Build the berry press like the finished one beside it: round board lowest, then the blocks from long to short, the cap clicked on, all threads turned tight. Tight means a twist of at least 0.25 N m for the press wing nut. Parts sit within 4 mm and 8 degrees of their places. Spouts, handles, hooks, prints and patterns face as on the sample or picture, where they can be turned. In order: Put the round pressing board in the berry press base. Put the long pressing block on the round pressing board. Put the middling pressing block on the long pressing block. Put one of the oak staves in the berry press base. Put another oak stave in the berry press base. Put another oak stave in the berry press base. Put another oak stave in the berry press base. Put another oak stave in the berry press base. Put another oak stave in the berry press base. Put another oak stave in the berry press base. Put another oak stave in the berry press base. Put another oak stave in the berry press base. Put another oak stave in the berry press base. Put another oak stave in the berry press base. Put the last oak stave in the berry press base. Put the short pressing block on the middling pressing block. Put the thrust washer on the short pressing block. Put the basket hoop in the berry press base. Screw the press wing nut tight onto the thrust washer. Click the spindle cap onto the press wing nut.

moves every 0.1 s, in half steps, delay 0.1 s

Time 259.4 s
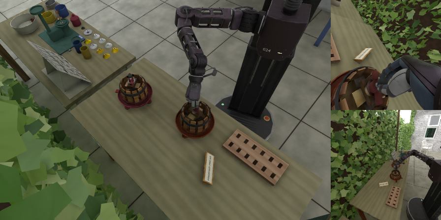C557 R522717398502600494475495403012t513526605i520551606m505550604r491535548l482535543e512663488

hold
hold
R502502501
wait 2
R502500501t501510497i499494498m500496499
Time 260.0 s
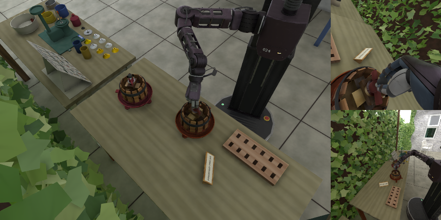C557 R522716398502600494475495403012t513525605i521551606m505550605r491535548l482535543e512663488

Rt500501500i500499500m500499500
Rt500498500i500502500m500502500
R503500500t500496500i500504500m500504500
Rt500493500i500509499m500508500r500500501l500500501
R503496500i500509499m500509500r500500503l500499503
R504482498506500502500t500498500i499504499m500505500r500499503l500499502
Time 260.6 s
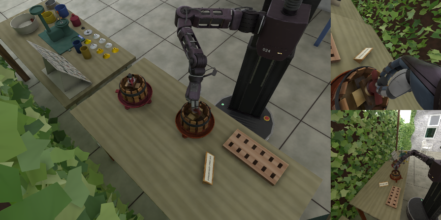C557 R522716398503600495475495403024t513520605i521558606m505556605r491535548l482535544e512663488

R505470496512500504500r500499506l501499504
R505476496511500506500i499498500l500500503
R504488498
Rr500500502l500500501
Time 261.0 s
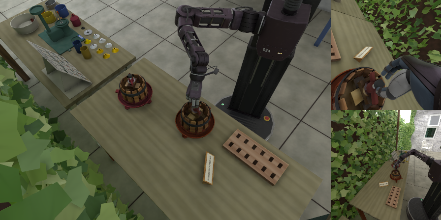C557 R522712398500600501475500403028t513519605i520559605m505559605r491534554l482534548e513660486

Rl500500501
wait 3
R503500500
hold
R503500500
R503500500
hold
hold
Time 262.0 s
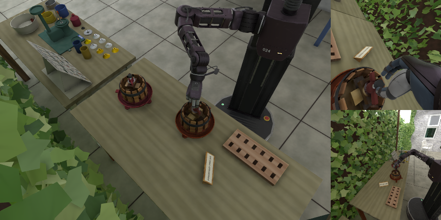C557 R522712398500600500475500403027t513519605i520559605m505559605r491534555l481534549e513660486

Rt500506500i500495500m500496500l501499501
hold
Rt500506500i500495500m500496500
Rt500506500i500494500m500496500
Rt500506500i500495500m500496500
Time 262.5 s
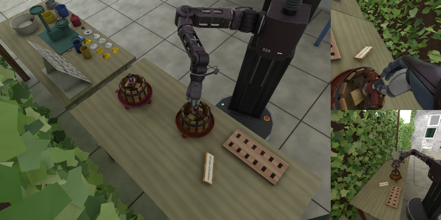C557 R522712398500600500475500403017t513525605i520554605m505555605r491534555l482533550e513660486

Rt500506500i500494500m500495501
Rt500506499i500494499m500495500
Rt500501500i500494500m500495500
Ri500495500m500494500
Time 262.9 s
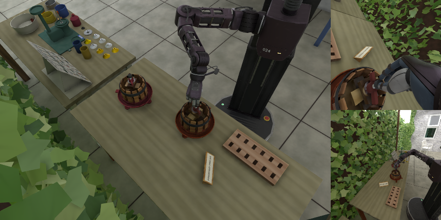C557 R522712398500600500475500403005t513531605i520546605m505549605r491534555l482533550e513660486

Rt500499500i500496500m500495500
R501502498t500506498i499498499m500498499
R503508500t500510497i499498499m500498498r500500498l500500499
R503510500i499499499l500500498
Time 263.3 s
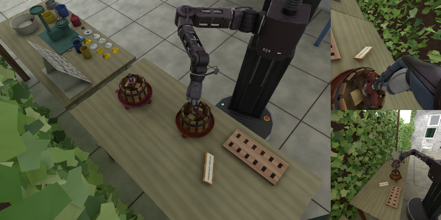C557 R522712398500600500475500403000t513531605i519542605m505546605r491534555l482533550e513660486

R502512501r500500497
R500516500l500500498
R501518498r500501498
R501520498
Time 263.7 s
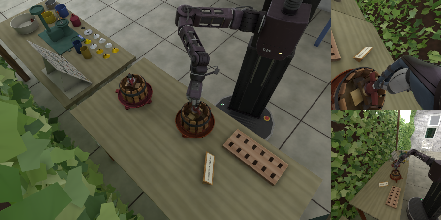C557 R522712398499600500475500403000t512533604i519543605m505545604r492534553l482533548e512660486

R501524498
R501526498
R501528498
R500530500
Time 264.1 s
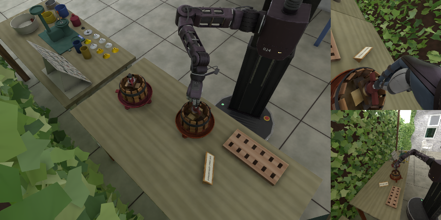C557 R522713398499600499475499403000t511533604i519543605m505544603r492535552l482533547e512660485

R501530498
R501532498
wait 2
R501514498t502504499i500500499m500502501
R503492500t501493500i501511501m500512502r500500501l501500501
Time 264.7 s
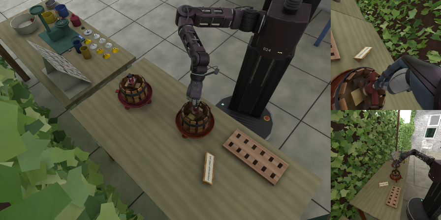C557 R522713398499600499475499403000t511533604i519544605m505545603r492535552l482533547e512660485

R511458506t501479501i502522501m500518502r500499503
R523426516t501475500i501525500m500520501l500500502e503476522
R538428529t500481500i499517499m500516500e503476525
R541452535i499508499r500500502e503484525
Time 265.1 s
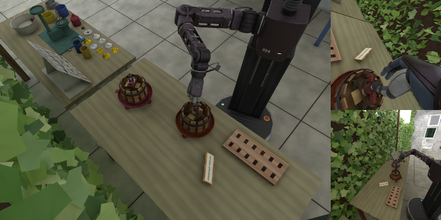C557 R524705399500600500475500403032t512517605i521563606m505561605r492534554l482533548e513658487

R527478524r500500501l500500501
R511492509
hold
hold
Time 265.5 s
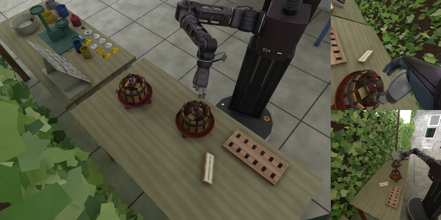C557 R529699404500600500475500403050t512508604i520570605m505571605r492534555l482533550e513656491

hold
hold
hold
hold
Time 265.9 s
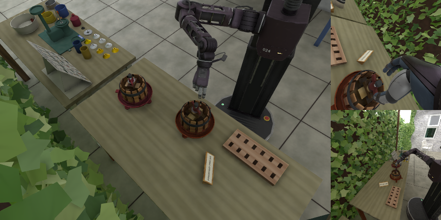C557 R529699404500600500475500403050t512508604i520570605m505571605r492534555l482533550e513656491

hold
hold
hold
hold
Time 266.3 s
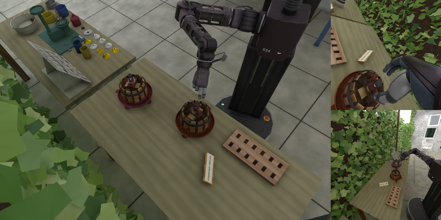C557 R529699404500600500475500403050t512508604i520570605m505571605r492534555l482533550e513656491

done
